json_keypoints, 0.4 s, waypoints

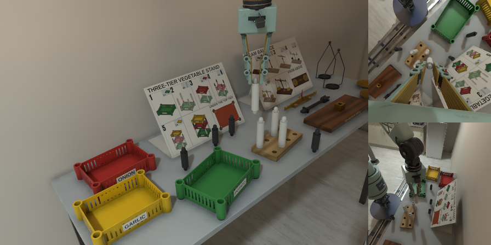R 654 -204 303, 0 -2 -100, 78 63 -2, 25. Base. Camera 21 591 683, 71 -51 -48, -62 -78 -9
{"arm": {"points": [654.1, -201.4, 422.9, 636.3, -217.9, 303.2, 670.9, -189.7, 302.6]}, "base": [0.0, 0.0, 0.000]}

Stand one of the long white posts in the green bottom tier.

{"arm": {"points": [673.7, -45.9, 365.1, 665.9, -52.3, 245.1, 681.4, -39.6, 245.1]}, "base": [0.0, -0.1, 0.000]}
